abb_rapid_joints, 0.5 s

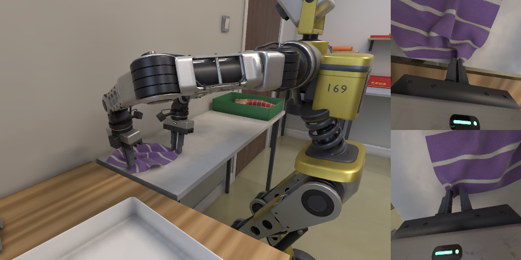R joints 75 -17 -97 55 -98 72 -20, 417 178 15, 0 15 -99, 100 6 1, 18. L joints 90 67 -110 89 -81 67 -72, 442 376 34, 0 -15 -99, -100 1 0, 2. Torso joints 335. Base. Camera -150 805 413, 57 -75 -35, -79 -61 1
T_ROB_R: MoveAbsJ [75.2,-16.6,-97.0,55.5,-97.7,71.9,-20.5], vmax, fine, tool0;
T_ROB_R: g_MoveTo 18.3;
T_ROB_L: MoveAbsJ [89.6,66.8,-110.3,88.5,-81.0,66.6,-72.0], vmax, fine, tool0;
T_ROB_L: g_MoveTo 2.4;
Set_torso [335.4];
Set_base [0.0,0.0,0.0];

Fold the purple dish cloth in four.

T_ROB_R: MoveAbsJ [74.8,-16.3,-97.5,56.8,-97.9,71.9,-19.4], vmax, fine, tool0;
T_ROB_R: g_MoveTo 7.3;
T_ROB_L: MoveAbsJ [89.6,66.7,-110.3,88.4,-80.9,66.6,-72.1], vmax, fine, tool0;
T_ROB_L: g_MoveTo 0.0;
